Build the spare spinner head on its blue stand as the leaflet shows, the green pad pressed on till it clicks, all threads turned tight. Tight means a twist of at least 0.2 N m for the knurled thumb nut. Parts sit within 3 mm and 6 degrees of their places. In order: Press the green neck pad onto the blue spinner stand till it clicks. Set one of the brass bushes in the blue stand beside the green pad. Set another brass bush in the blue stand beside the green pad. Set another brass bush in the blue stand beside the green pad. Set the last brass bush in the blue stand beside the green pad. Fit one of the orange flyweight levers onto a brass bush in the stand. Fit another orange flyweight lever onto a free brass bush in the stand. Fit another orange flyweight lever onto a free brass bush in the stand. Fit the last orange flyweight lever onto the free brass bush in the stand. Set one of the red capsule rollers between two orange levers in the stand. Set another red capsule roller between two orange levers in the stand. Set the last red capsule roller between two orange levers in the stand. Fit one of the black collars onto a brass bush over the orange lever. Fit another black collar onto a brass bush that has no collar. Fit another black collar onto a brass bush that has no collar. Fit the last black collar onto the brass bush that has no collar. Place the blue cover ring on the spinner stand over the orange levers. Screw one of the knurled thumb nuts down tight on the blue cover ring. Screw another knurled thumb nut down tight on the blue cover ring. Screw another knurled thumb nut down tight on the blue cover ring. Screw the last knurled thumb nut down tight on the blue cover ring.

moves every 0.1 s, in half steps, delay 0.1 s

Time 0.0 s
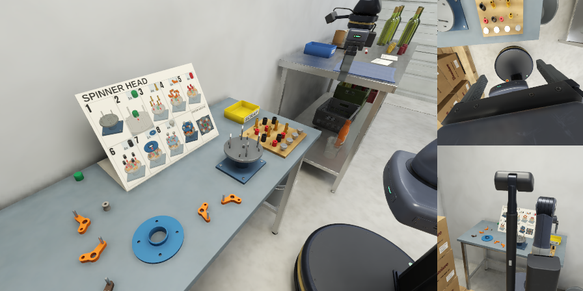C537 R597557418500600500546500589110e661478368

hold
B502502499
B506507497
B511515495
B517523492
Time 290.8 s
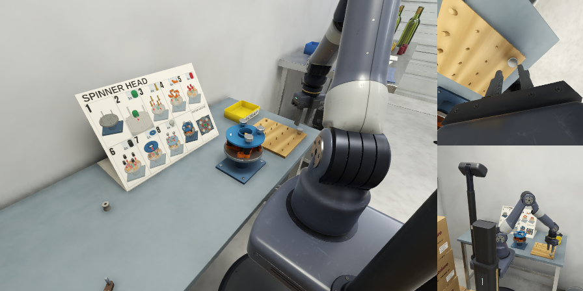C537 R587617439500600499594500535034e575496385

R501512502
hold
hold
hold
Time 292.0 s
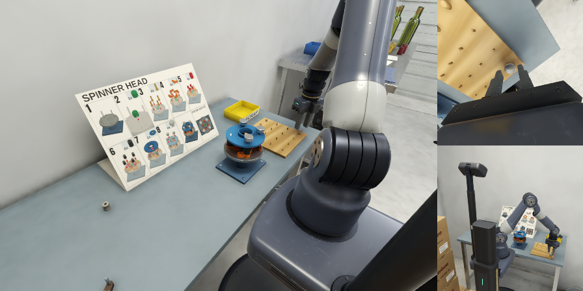C537 R587621440500600500592500539034e576497386

R500522500
R500514500
R499506498
R500502500
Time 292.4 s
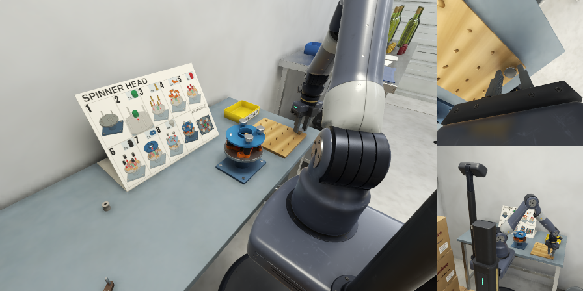C537 R587624440500600500592500539034e576499389

hold
R500498500501500502466
R499498498
R500500497
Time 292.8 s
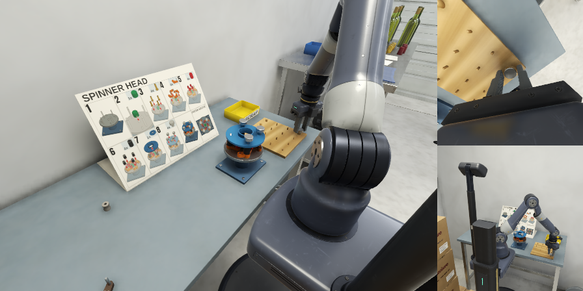C537 R587624440500600500592500539025e576499389

hold
hold
hold
R499478498500486500500
R493452495500468500500
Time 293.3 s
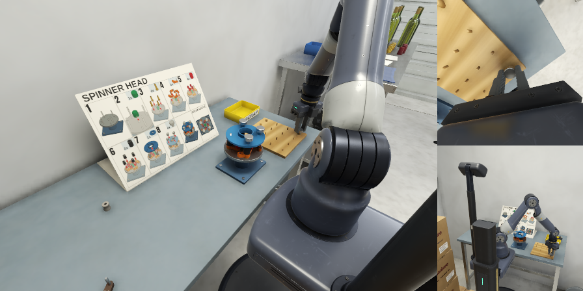C537 R587623440499600500590500543024e576498387

R475436482500446500500
R453430469500424500500
R436438458500414500500
R425448448499410498500
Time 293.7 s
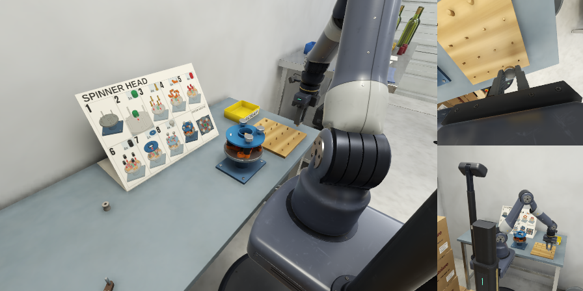C537 R578609434500600500558500581024e570489376

R420456445499408498500
R417460445500408500500
R420464445498410501500
R418464446498410501500
